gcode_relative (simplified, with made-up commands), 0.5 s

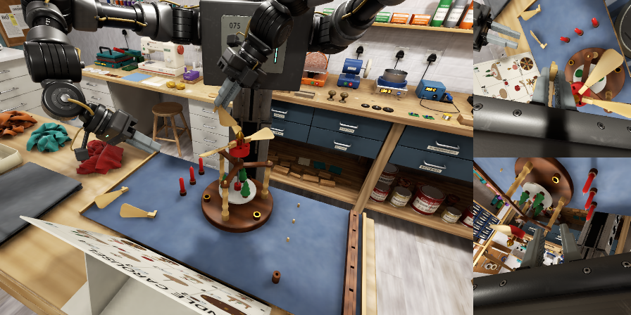R 503 -226 236, -30 67 -68, -40 -73 -55, 24. L 418 -58 338, 15 -52 -84, -47 71 -52, 10. Camera 990 40 587, -80 -8 -59, -12 99 3

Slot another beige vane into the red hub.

T1 G91 G1 X14.3 Y-32.1 Z-61.4 A-25.2 B3.0 C-24.4 S32.4
T2 G91 G1 X19.7 Y42.3 Z4.7 A18.6 B10.2 C27.5 S0.4
